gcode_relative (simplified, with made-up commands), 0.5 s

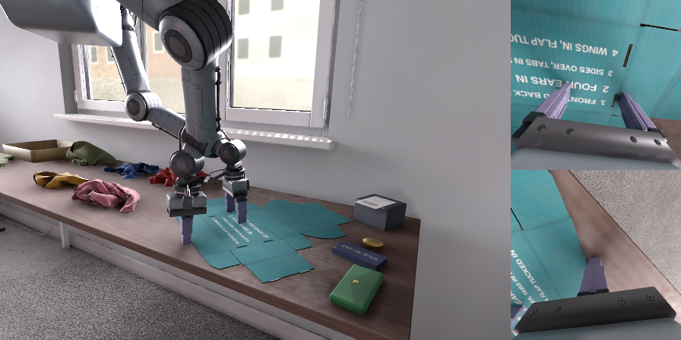R 273 -134 16, -3 -1 -100, -97 -24 3, 0. L 428 32 16, 8 2 -100, -25 97 0, 90. Base. Camera 306 -902 387, 19 96 -23, 98 -18 4

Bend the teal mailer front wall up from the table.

T1 G91 G1 X7.7 Y2.0 Z-3.1 A0.0 B0.1 C-0.6 S0.8
T2 G91 G1 X0.3 Y-0.3 Z0.4 A0.0 B0.0 C0.0 S90.0
